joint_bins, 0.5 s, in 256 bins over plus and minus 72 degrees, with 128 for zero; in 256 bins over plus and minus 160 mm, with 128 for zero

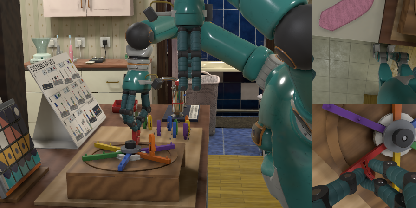R joints 138 58 -91 102 114 -80 18, 484 -62 141, 6 8 -99, 61 79 10, 0, tips 0 -6 144, 12 14 147, -12 1 144. L joints 169 94 -97 108 -48 116 -35, 344 296 324, 0 0 -100, 0 -100 0, 126, tips 0 75 145, 12 -74 147, -12 -74 147. Torso joints 392. Base. Camera 353 1223 466, 6 -98 -20, -100 -6 -2

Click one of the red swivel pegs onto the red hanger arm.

128 128 127 129 128 130 128 4 128 117 132 128 142 132 128 134 130 128 128 128 128 128 128 128 255 128 128 128 128 128 128 128 128 128 128 128 128 128
